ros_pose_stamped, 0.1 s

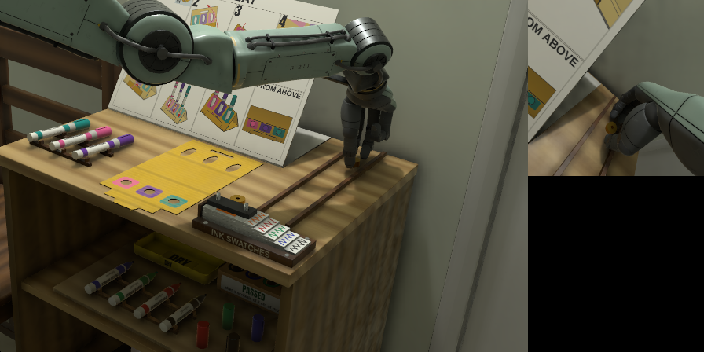R 857 -166 26, 0 0 -100, 92 39 0, 34, tips 20 30 148, 31 83 150, 8 83 149, -13 49 80. Camera -122 -898 537, 65 63 -43, 73 -68 9
pose: {position: {x: 0.8574, y: -0.1662, z: 0.0265}, orientation: {x: -0.554, y: -0.832, z: 0.002, w: 0.002}}
gripper: {position: 0.0343}
thumb: {thumb_x: 0.0196, thumb_y: 0.0297, thumb_z: 0.1483}
index: {index_x: 0.0306, index_y: 0.0828, index_z: 0.1497}
middle: {middle_x: 0.0077, middle_y: 0.0834, middle_z: 0.1494}
ring: {ring_x: -0.0133, ring_y: 0.0487, ring_z: 0.0799}

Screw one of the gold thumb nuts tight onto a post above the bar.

pose: {position: {x: 0.8575, y: -0.1663, z: 0.0183}, orientation: {x: -0.554, y: -0.832, z: 0.002, w: 0.001}}
gripper: {position: 0.0345}
thumb: {thumb_x: 0.0196, thumb_y: 0.0290, thumb_z: 0.1483}
middle: {middle_x: 0.0077, middle_y: 0.0833, middle_z: 0.1495}
ring: {ring_x: -0.0133, ring_y: 0.0480, ring_z: 0.0792}
